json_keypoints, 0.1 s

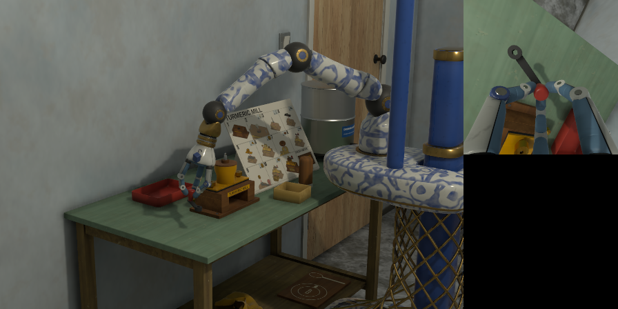R 415 564 102, 12 31 -94, 99 -7 11, 18, tips 0 -17 146, 14 9 146, -15 9 146. Base. Camera -855 2074 750, 57 -78 -26, -80 -60 0
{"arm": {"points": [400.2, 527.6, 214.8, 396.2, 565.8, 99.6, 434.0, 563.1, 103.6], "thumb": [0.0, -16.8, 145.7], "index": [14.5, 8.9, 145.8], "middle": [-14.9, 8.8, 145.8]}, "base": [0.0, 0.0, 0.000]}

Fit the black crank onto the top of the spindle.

{"arm": {"points": [392.7, 494.0, 246.3, 404.2, 533.4, 132.9, 426.6, 528.2, 135.7], "thumb": [0.0, 7.6, 131.0], "index": [-16.0, -9.3, 122.5], "middle": [15.3, -8.6, 122.5]}, "base": [0.0, 0.2, 0.001]}
